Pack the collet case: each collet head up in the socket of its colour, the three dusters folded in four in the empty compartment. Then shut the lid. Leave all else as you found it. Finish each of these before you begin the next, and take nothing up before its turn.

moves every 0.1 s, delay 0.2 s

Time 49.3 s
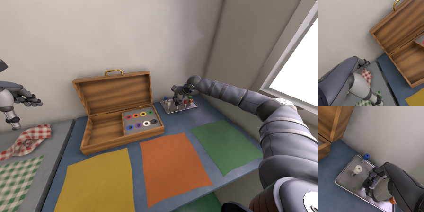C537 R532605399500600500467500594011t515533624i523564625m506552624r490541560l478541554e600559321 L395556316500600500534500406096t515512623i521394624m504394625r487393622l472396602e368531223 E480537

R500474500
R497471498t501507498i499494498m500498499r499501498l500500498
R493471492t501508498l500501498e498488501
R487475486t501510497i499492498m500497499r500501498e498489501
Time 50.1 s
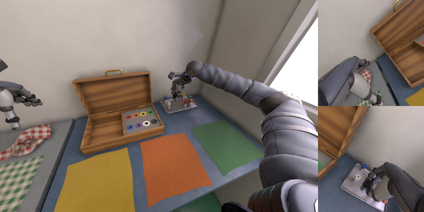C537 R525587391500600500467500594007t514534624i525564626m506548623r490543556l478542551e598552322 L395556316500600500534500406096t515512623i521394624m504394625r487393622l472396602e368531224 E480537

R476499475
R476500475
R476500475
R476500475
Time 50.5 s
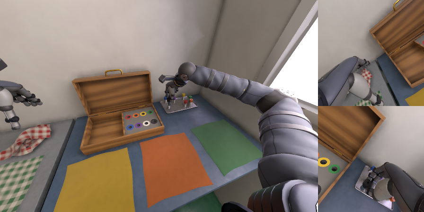C537 R514587380500600500467500594007t514534624i524563626m506548623r490543556l478542551e595552324 L395556316500600500534500406096t515512623i521394624m504394625r487393622l472396602e368531224 E480537

R476500475
R476499476t504510497i498490497e487494507
R477499476
R478501477
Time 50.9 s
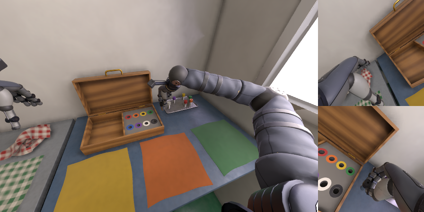C537 R505587371500600500467500594007t514534624i524563626m506548623r490543556l478542551e592552326 L395556316500600500534500406096t515512623i521394624m504394625r487393622l472396602e368531224 E480537

R480503480
R485506485
R490510489
R494511493
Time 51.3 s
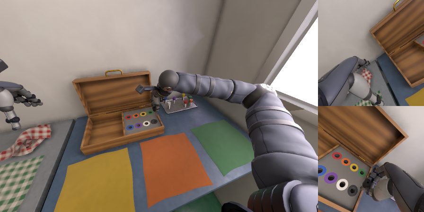C537 R495589361500600500467500594007t515534624i524564626m506548623r490543556l478542551e584551330 L395556316500600500534500406096t515512623i521394624m504394625r487393622l472396602e368531224 E480537

R498509498
R500505500
hold
hold
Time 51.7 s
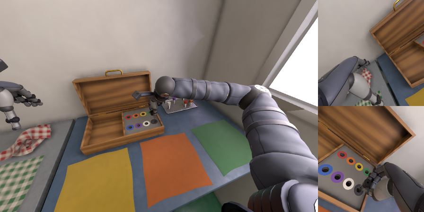C537 R494592359500600500467500594007t515534624i524563626m506548623r490543556l478542551e583552330 L395556316500600500534500406096t515512623i521394624m504394625r487393622l472396602e368531224 E480537

R501501500500500501500
R502503500500500503500
R503504499499500505500
R504504499499500506500
R504505499499500507500
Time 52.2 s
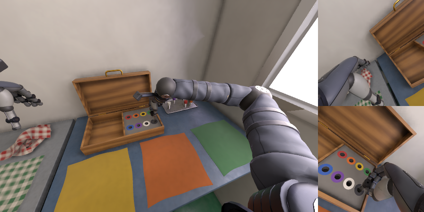C537 R494594359497600500467499594007t515534624i524564626m506548623r490543556l478542551e586554329 L395556316500600500534500406096t515512623i521394624m504394625r487393622l472396602e368531224 E480537

R504506500499500508500
R504506500499500507500
R503505499499500506500
R502503499499500505500
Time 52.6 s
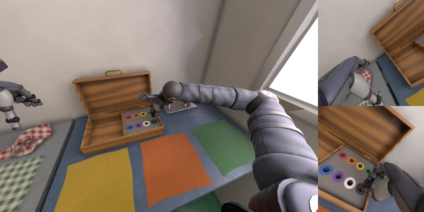C537 R495596359486599498467497594007t515534624i524563626m506548623r490543556l478542551e591557326 L395556316500600500534500406096t515512623i521394624m504394625r487393622l472396602e368531224 E480537

R502503500500500503500
R501501500
hold
hold
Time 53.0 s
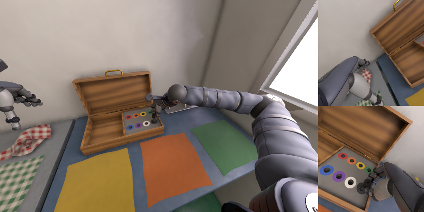C537 R496598359481598497467496594007t515534624i524563626m506548623r490543556l478542551e594559325 L395556316500600500534500406096t515512623i521394624m504394625r487393622l472396602e368531224 E480537

R500502500
R500504500
R500506500
R500506499
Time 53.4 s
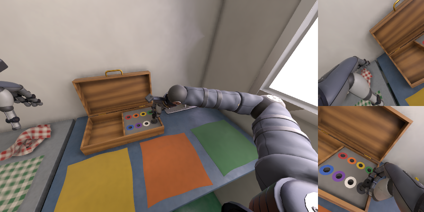C537 R496599359481598497467496594007t515534624i524563626m506548623r490543556l478542551e594559325 L395556316500600500534500406096t515512623i521394624m504394625r487393622l472396602e368531224 E480537

R500506499
R500506500t504509498m500499500e500499500
R500506500
R501505500
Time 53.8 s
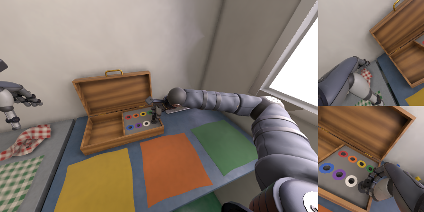C537 R496601359481598497467496594007t515534624i524563626m506548623r490543556l478542551e594560325 L395556316500600500534500406096t515512623i521394624m504394625r487393622l472396602e368531224 E480537

R501505500
R500504500
R500504500
hold
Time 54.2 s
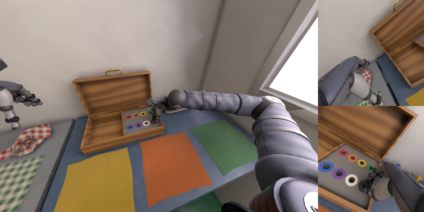C537 R496602359480598498467496594007t516534625i524563626m506547623r490543556l478542551e594560325 L395556316500600500534500406096t515512623i521394624m504394625r487393622l472396602e368531224 E480537

hold
Rt501505499i499495499
R500502500t499500500i500500501
R500501500t500498500i500502500m500502500
R500500500t500497500i500503500m500503500
R500499500t501496500i500504499m500505500
Rt500493500i500507500m500513501r500499502l500499501
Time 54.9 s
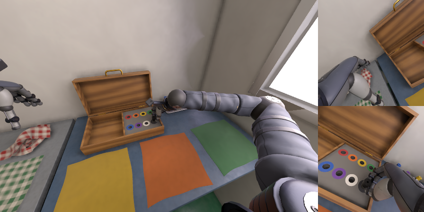C537 R496603359481598497467496594010t515532625i524565626m506548623r490543556l478542551e594560325 L395556316500600500534500406096t515512623i521394624m504394625r487393622l472396602e368531224 E480537

Rt500488500i500513500m500522502r500497503l501498505
Rt499491500i500508500m500520502r500499505l500499503
Ri500502500m500513501r500499503l501499506
Rm500506500r500500502l501499504
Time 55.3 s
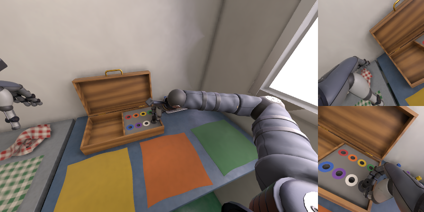C537 R496602359481598497467496594032t516523625i524575626m506565625r490541558l478540554e594560325 L395556316500600500534500406096t515512623i521394624m504394625r487393622l472396602e368531224 E480537

Rr500500502
Rr500500502l500500502
Rr500500502l500500502
Rr500500502
R500499499t500501499i500498499m500499500r500500502
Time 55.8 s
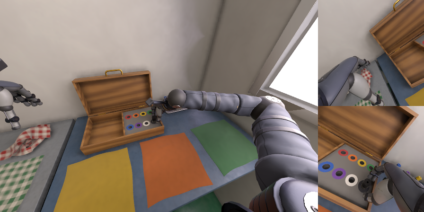C537 R496602359481598497467496594040t515519625i524575626m506574625r490541563l478539559e594560325 L395556316500600500534500406096t515512623i521394624m504394625r487393622l472396602e368531224 E480537

R500494499r500500502
R500488500t500501500i500499500
R500482500r500499501
R501478502
R505476510
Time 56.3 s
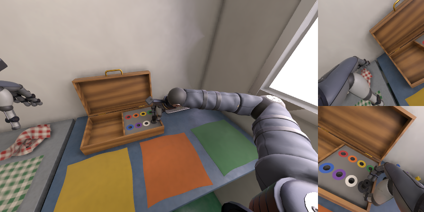C537 R496599359481598497467496594038t515520624i524573625m506573625r490541565l479539560e594558325 L395556316500600500534500406096t515512623i521394624m504394625r487393622l472396602e368531224 E480537

R510478518500500499500
R514485528500500497500
R517495534500500494500
R518499537501500494500e498495501
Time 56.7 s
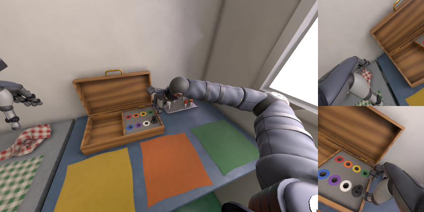C537 R498590363481598498467496594038t515521625i524573626m506573625r490540566l479539560e595555325 L395556316500600500534500406096t515512623i521394624m504394625r487393622l472396602e368531224 E480537

R518500537501500495500e498495501
R518500537501500495500
R518500537501500495500
R518500537502500494500
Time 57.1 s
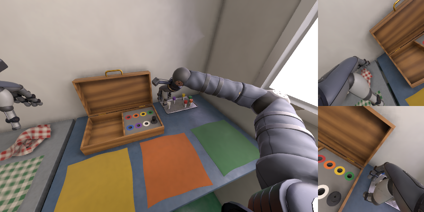C537 R507589380490599498467499594038t515521625i524573626m506573625r490540566l479539560e593554325 L395556316500600500534500406096t515512623i521394624m504394625r487393622l472396602e368531224 E480537

R518501535502500494500
R515508530501500496500
R512515523501500497500
R507520514
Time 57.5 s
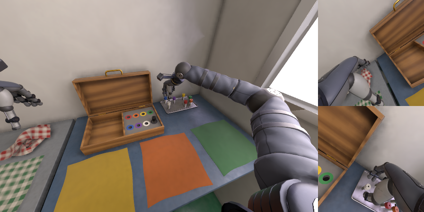C537 R515590396498600499466500594038t515521625i524573626m506573625r490540566l479539560e589554327 L395556316500600500534500406096t515512623i521394624m504394625r487393622l472396602e368531224 E480537

R503520505
R501516501
R500511500
R499506500
